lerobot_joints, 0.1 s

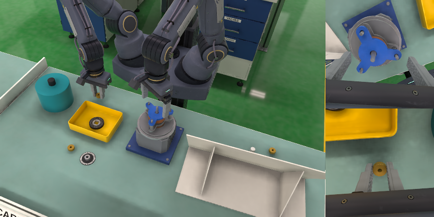R joints 24 27 37 129 -54 47 53, 339 -184 30, 0 0 -100, 1 -100 0, 23. L joints -60 32 -51 95 5 68 -19, 437 102 192, 0 0 -100, -50 -87 0, 100. Torso joints 478. Base. Camera 1066 334 916, -64 -21 -74, -36 93 4
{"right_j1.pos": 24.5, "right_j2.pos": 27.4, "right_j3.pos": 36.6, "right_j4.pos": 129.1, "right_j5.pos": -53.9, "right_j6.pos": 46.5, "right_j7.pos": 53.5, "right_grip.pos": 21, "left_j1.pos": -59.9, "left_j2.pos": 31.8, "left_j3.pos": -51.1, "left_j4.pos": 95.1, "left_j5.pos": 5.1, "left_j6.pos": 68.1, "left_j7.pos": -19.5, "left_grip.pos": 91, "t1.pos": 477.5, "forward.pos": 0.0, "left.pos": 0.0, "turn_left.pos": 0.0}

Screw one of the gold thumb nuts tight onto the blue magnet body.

{"right_j1.pos": 25.7, "right_j2.pos": 24.6, "right_j3.pos": 42.0, "right_j4.pos": 126.9, "right_j5.pos": -48.3, "right_j6.pos": 51.4, "right_j7.pos": 39.7, "right_grip.pos": 0, "left_j1.pos": -60.8, "left_j2.pos": 28.2, "left_j3.pos": -52.8, "left_j4.pos": 94.1, "left_j5.pos": 2.6, "left_j6.pos": 71.8, "left_j7.pos": -18.9, "left_grip.pos": 55, "t1.pos": 477.5, "forward.pos": 0.0, "left.pos": 0.0, "turn_left.pos": 0.0}
